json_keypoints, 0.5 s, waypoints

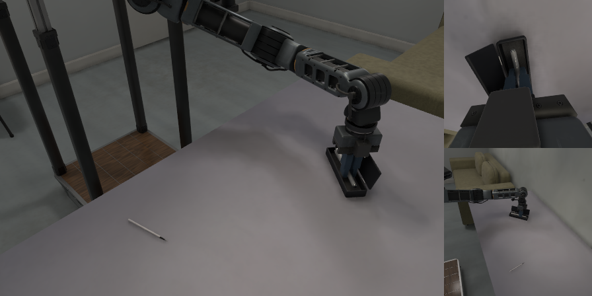R 1002 49 27, 0 -1 -100, -66 -75 0, 10. Camera 1273 -658 648, -56 55 -62, 71 71 -2
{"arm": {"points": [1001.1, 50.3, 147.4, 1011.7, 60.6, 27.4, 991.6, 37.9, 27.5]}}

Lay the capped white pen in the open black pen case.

{"arm": {"points": [1001.3, 50.4, 133.9, 1011.1, 59.6, 13.9, 992.9, 39.1, 14.0]}}
